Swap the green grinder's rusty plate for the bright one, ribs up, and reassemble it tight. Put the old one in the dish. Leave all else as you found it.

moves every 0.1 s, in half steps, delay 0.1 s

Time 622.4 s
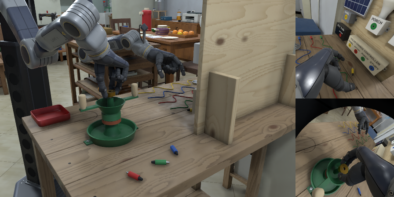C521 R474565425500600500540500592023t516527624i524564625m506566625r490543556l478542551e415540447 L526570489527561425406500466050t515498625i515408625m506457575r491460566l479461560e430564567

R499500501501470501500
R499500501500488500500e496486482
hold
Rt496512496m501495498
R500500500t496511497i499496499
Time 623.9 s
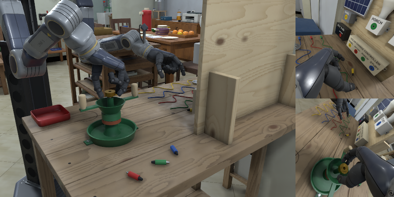C521 R474566424500600500594501533038t516520624i523574625m506573625r490541561l478540555e402554456 L526570489527561425406500466050t515498625i515408625m506457575r491460566l479461560e430564567

R501496504500618500500
R500496503499618499500l501500502
R500498503499618499500r500500501
R500498503500618500500l500500502
R500498503499618501500
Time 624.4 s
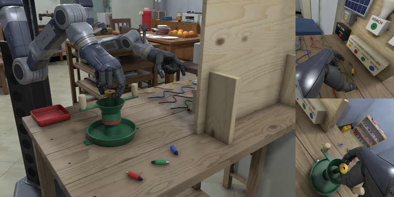C521 R474566424500600501571500430039t515520624i523574625m507573625r490541566l479540558e399560471 L526570489527561425406500466050t515498625i515408625m506457575r491460566l479461560e430564567

R501498501499618501500l500500501
R501498501499618501500
R499498501499618501500
R497498503499604501500l501499501
R499496504501584501500
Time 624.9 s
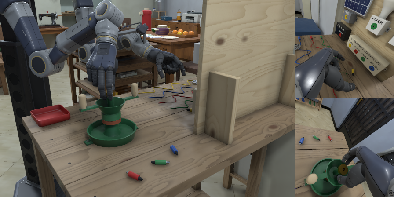C521 R474566424501600499472500404039t515520624i523574625m507573625r490541566l479539559e416553473 L526570489527561425406500466050t515498625i515408625m506457575r491460566l479461560e430564567

R499496501501574501500e566454521
R499496499500572500500e576444551
R497498503500574500500e581430561
R499500504500576500500e579412545
R499500504500566500500e564416524
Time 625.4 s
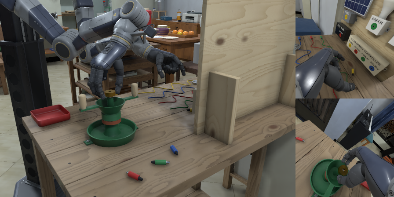C521 R474566424500600500416500446039t515520624i523574625m507573625r490541566l479539560e435536484 L526570489527561425406500466050t515498625i515408625m506457575r491460566l479461560e430564567

R499498504500534500500
hold
hold
R497498500500500500500
hold
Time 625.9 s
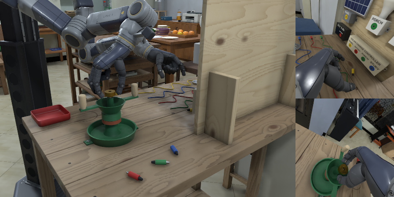C521 R474565425500600500409500459039t515520624i523574625m507573625r490541566l479539560e439530485 L526570489527561425406500466050t515498625i515408625m506457575r491460566l479461560e430564567

hold
R497500500t500506500i500494500m500494500e504494501
R497500500500502500500t500512500i500489500m500489500e506490506
Rt500511500i500489500m500489500e506490506
Rt500502500i500501500m500501500l500500499
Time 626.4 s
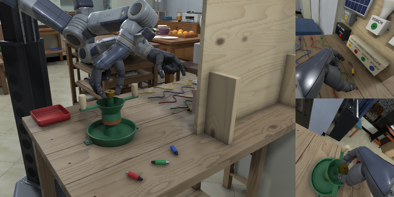C521 R474566424500600500409500459025t515526625i524565626m507566626r490541566l479539560e440529486 L526570489527561425406500466050t515498625i515408625m506457575r491460566l479461560e430564567

Rt500507497i500502499m499500498r500500498l500501498e504492504
R497500500500492500500t501510496i499500498m499498497r500500497l501500497e503494514
R497500500500450500500i499498499r500500497l501500497e480528542
R496498501500406500500t501510498i500497500m500497499r500500497
R494496503499386501500t499510498r500500497l500500498
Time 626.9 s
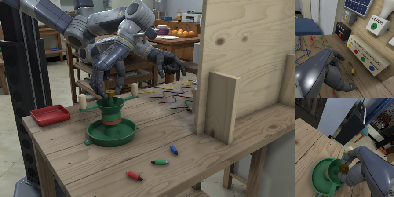C521 R474566424500600501429501430024t517527623i523566624m506567624r490540562l479539556e436535494 L526570489527561425406500466050t515498625i515408625m506457575r491460566l479461560e430564567

R496496501497380500500t498511497i500496499m500495499r500500497l500500498
R496498499500380500500t497512497i499495499m500494499r500500497l500500498
R496498499500380500500r500501497l500501498
R497498500500380500500t496512497l500501498
R497498500500382500500r500501498
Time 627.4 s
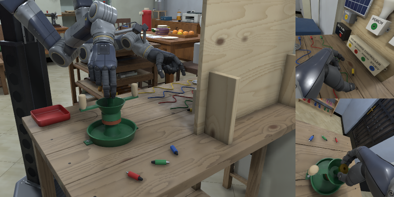C521 R474566425499600501532501405023t517528624i523565625m506566625r490541558l479540553e418553497 L526570489527560425406500466050t515498625i515408625m506457575r491460566l479461560e430564567

R496498499500382500500l500501499
R496500499500380497500
R497500497500380497500r499501499l500501499
R497498497501380499500
R499498499501380499500
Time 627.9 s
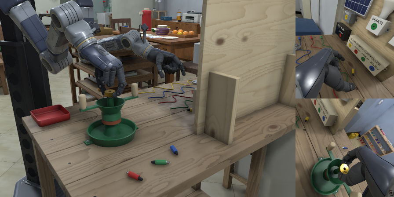C521 R474566425499600500599501487023t517528624i523565625m506566625r490542556l478541551e417553483 L526570489527560425406500466050t515498625i515408625m506457575r491460566l479461560e430564567

R499498499501384499500e537458418
R499498499501408499500
R499498499501434499500t496512497r500501499
R499498499500446500500
R500498497500448500500
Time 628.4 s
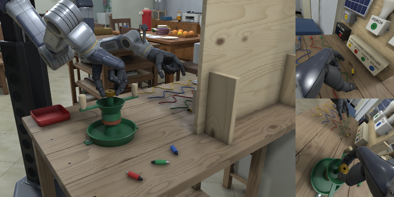C521 R474566425500600499579501561023t516528624i523565625m506566625r490543556l478541551e423545467 L526570489527560425406500466050t515498625i515408625m506457575r491460566l479461560e430564567

R501496499501448499500e482484436
R501498499501452499500e459492419
R500498500500454500500e458486421
R500498500500456500500t495512497e468474428
R500500500503456500500e477466435
